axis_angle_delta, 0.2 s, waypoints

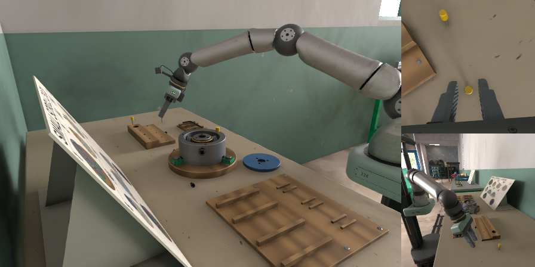R 501 -645 40, 43 -25 -87, -49 -87 0, 26. Camera 905 367 348, -47 -82 -35, -86 50 -2

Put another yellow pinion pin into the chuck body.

position: 0.0 0.0 -0.1; gripper: 0.0
